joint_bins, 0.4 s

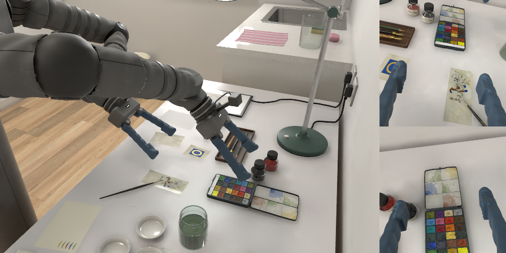R joints 92 1 -120 70 -148 76 82, 725 -6 128, 67 -18 -72, -26 -97 0, 109. L joints 57 46 -98 132 19 -86 -68, 490 96 105, 80 -24 -55, -28 -96 0, 109. Camera 618 -645 622, -5 85 -53, 100 7 1

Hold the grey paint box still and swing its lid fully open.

done
